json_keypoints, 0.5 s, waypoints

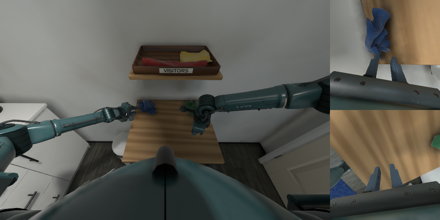R 412 -153 100, 9 0 -100, 96 -28 8, 23. L 603 201 44, 70 -41 -59, -42 43 -80, 28. Base. Head 0 48. Camera 108 0 596, 67 0 -74, 0 -100 0
{"right": {"points": [401.4, -153.0, 219.3, 391.4, -147.0, 98.0, 432.3, -158.9, 101.5]}, "left": {"points": [519.6, 250.4, 114.8, 593.0, 211.1, 25.2, 613.1, 190.6, 63.3]}, "base": [0.0, 0.0, 0.000], "head": [0.001, 0.838]}

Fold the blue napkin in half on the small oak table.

{"left": {"points": [520.1, 257.1, 107.1, 595.1, 210.9, 21.7, 617.8, 196.4, 64.6]}, "base": [-0.2, -0.1, 0.000], "head": [0.003, 0.836]}
